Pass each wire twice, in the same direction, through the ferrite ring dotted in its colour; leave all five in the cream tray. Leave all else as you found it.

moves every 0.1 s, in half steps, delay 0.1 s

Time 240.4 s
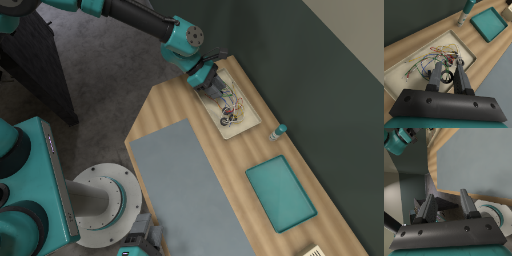C568 R472648250512549586541577450050 L522654346569563463460491409027

L508544476508500498500
L506526490
L502514496500500500513
L500506500
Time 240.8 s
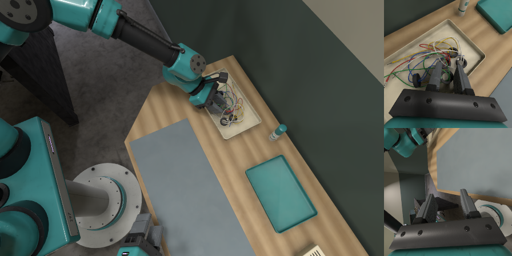C568 R472648250512549586541577450050 L523665340570565470460500408027

hold
hold
hold
hold
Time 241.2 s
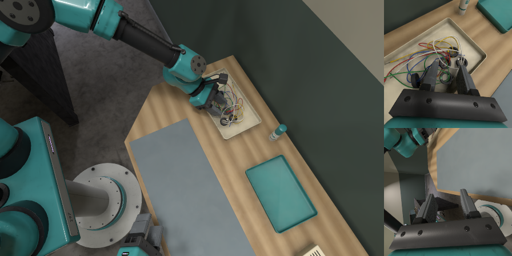C568 R472648250512549586541577450050 L523666340570564470461500408040

hold
L478478508
L458456516
L452444522
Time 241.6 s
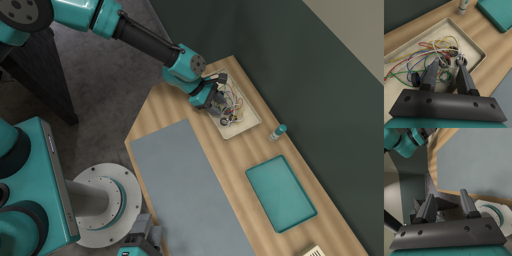C568 R472648250512549586541577450050 L521664340570565470461500408040

L454444518498500500539
L454432518
L454422518500502502500
L454416520
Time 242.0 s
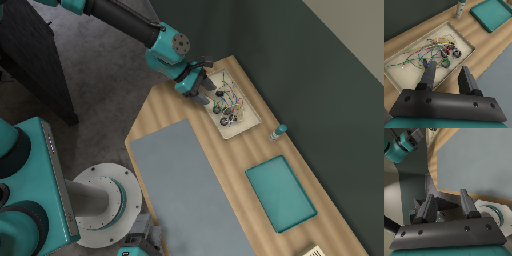C568 R472648250512549586541577450050 L511650345571564470461500408053

L456420518
L462426516
L468436514
L476456510500498500500
